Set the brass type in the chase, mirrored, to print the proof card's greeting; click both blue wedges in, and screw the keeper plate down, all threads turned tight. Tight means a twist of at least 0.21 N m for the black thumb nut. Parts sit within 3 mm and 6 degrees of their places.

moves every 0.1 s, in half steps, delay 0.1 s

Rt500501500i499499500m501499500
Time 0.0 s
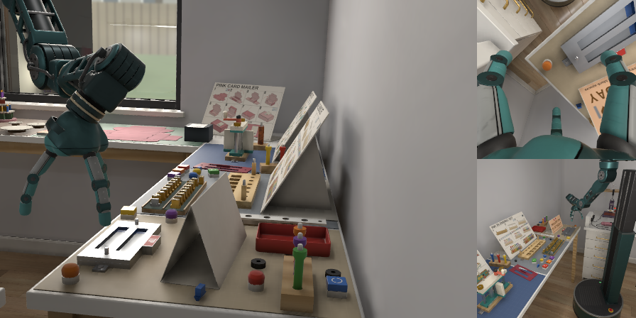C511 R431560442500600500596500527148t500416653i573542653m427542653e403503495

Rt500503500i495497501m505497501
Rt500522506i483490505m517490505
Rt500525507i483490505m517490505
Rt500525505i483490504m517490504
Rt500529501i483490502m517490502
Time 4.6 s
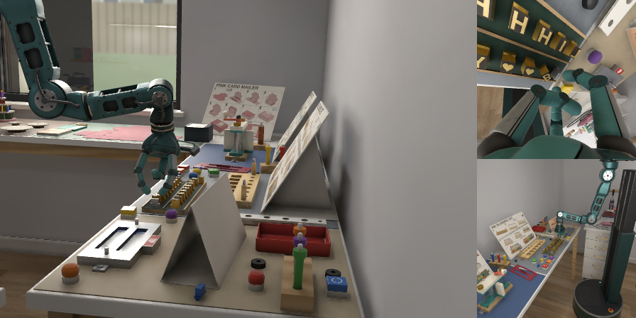C511 R448580536495591458489458410031t500530607i519511652m481511652e383524539

R500522500
hold
R500504500
hold
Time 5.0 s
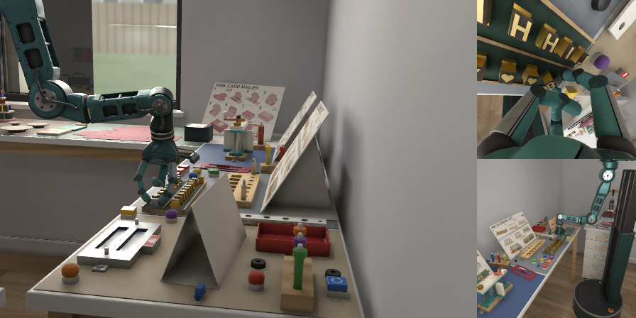C511 R448583536495590458489457410031t500530607i519511652m481511652e383524539

hold
R500500500i495497501m505497501
hold
Ri496498500m504498500
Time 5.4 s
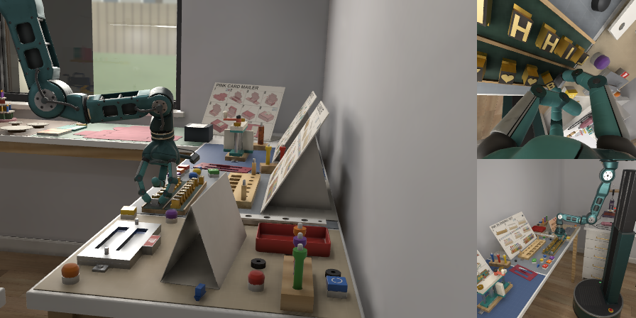C511 R448583536495591458489458410028t500530607i516509653m484509653e383524539

Ri496498499m504498499
Ri494497498m506497498
Ri493496497m507496497
Ri491495496m509495496
Ri490494495m510494495
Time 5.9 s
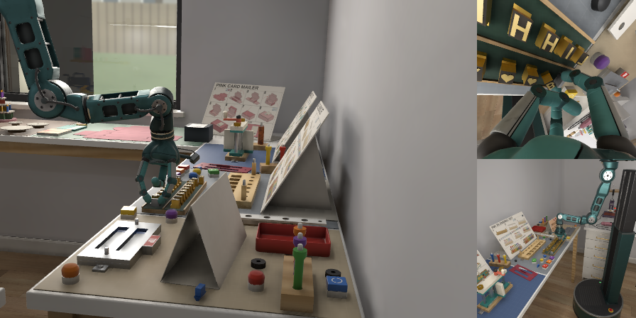C511 R448583536495591458489457410026t500529607i515509653m485509653e383524539

Ri489494494m511494494
hold
hold
R501486496
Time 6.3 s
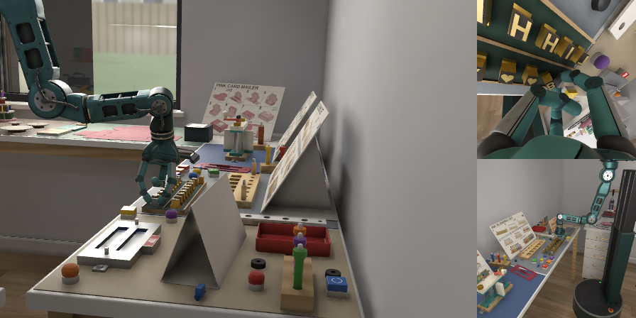C511 R448583536495591458489457410026t500530607i515509653m485508653e383524539

R501472490
R500464461
R497464427502500501500
R496468393
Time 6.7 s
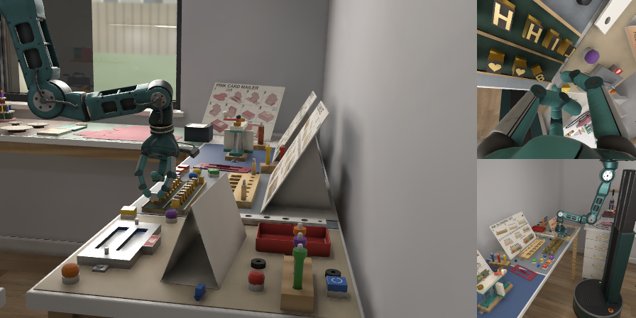C511 R448577529495591459489458410026t500530607i515509653m485508653e383524537

R496474370
R497482360
R497488358500500500500
R497494358
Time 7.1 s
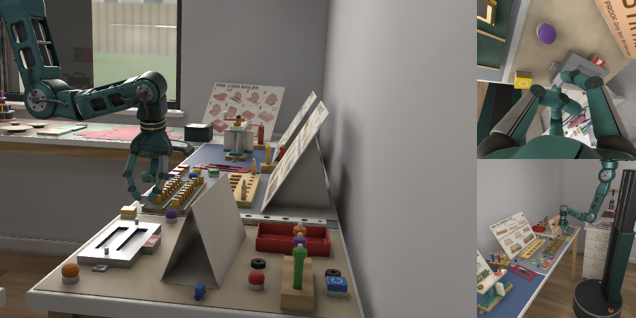C511 R447573501495591460489460409026t500530607i515509653m485508653e386523530

R497496358
R496496364
R497496375500500500500
R497498396
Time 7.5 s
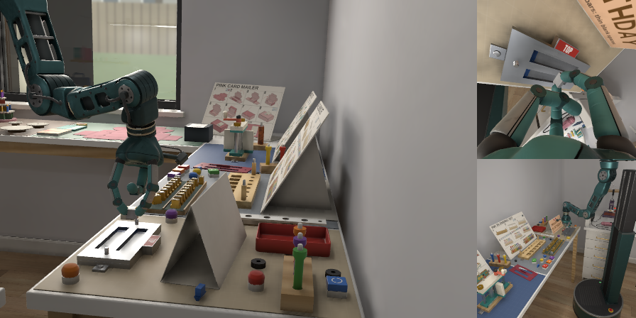C511 R446572473495592461489460409026t500530607i515509653m485508653e392518518

R498498423
R499498452
R501498475
R501498490
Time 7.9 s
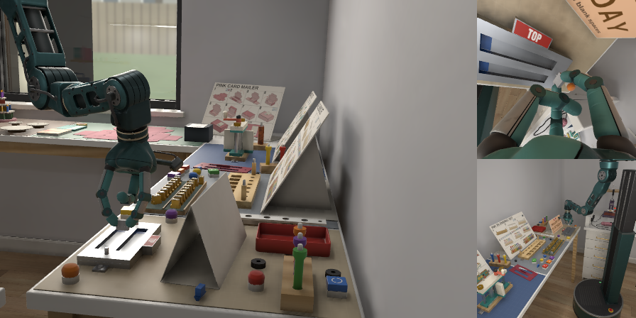C511 R445572461495592461489460409025t500530607i515509653m485508653e396515511

hold
hold
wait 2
R500514506
R501526511
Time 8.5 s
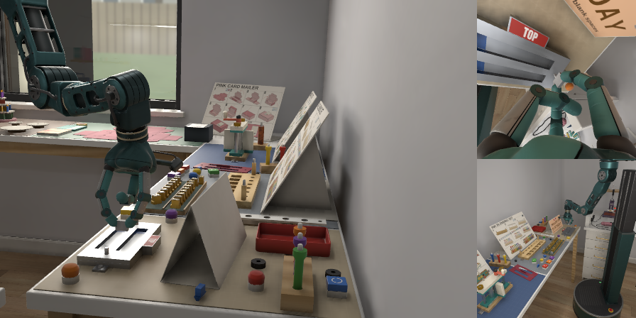C511 R445572461496592460489460409026t500530607i515509653m485508653e396515511

R501534511
R502534507
R501526502
R500514500
